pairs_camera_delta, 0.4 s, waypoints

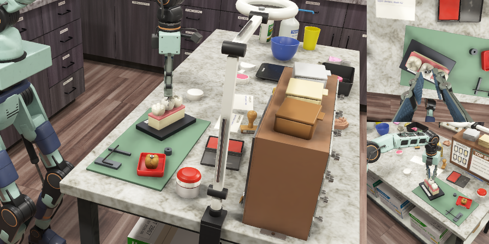R -46 -104 1344, -4 88 47, 5 47 -88, 24. Base. Camera 701, 5 -87 -48

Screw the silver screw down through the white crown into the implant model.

position x=+0 y=+1 z=+0 rotation rx=+1.6 ry=-1.6 rz=-2.0 grip=+3 | base forward=+0 left=+0 turn_left=+0.0
